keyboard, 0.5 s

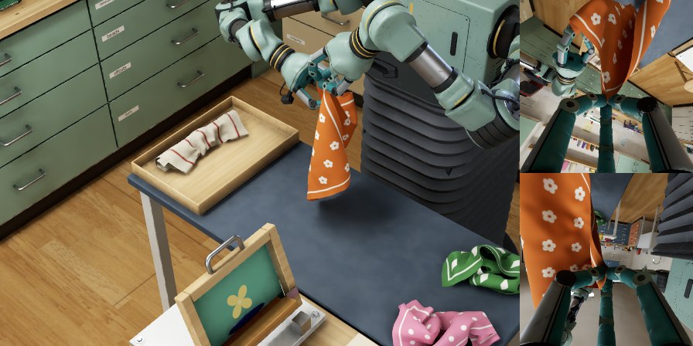R 123 1101 1472, 74 32 -59, 67 -35 66, 0, tips 0 -10 144, 5 3 144, -6 3 144. L 76 959 1360, -47 77 43, 21 57 -80, 0, tips 0 10 144, 5 -3 143, -5 -4 142. Base. Camera 1324, -3 66 75, 100 5 0

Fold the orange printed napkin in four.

R> d2 r31 w28 i9 e7 l3 L> a33 f14 w3 k3 q5 j1
